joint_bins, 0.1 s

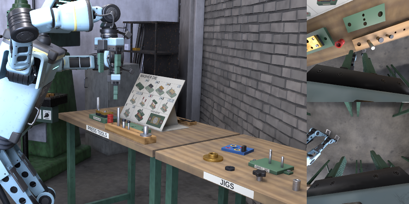R joints 12 125 26 93 124 -97 -30, 429 -455 369, 0 -1 -100, 73 -68 1, 74. L joints 113 34 -79 111 -88 100 -102, 446 127 177, -1 1 -100, 2 -100 -1, 29. Torso joints 423. Base. Camera 477 -2015 514, 8 98 -17, 100 -7 2

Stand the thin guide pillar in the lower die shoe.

128 128 128 128 128 128 128 171 127 118 126 120 125 127 110 68 128 128 128 128
